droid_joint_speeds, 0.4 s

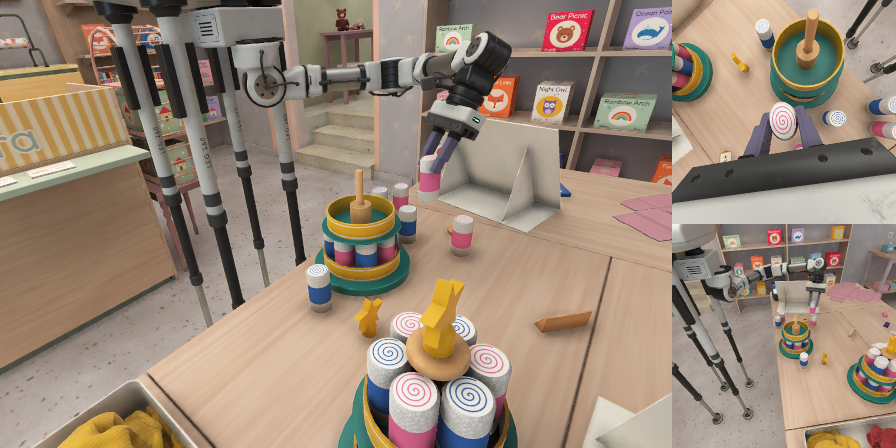R joints -56 88 80 92 62 96 79, 723 6 1016, -24 -44 -87, -88 48 0, 33. Torso joints 674. Base. Camera 1027 -643 1274, -58 66 -49, 77 63 -6

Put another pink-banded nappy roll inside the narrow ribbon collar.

[0.11, 0.02, -0.01, 0.17, -0.08, 0.20, 0.35, 0.72, 0.004, 0.000, 0.000, 0.000]
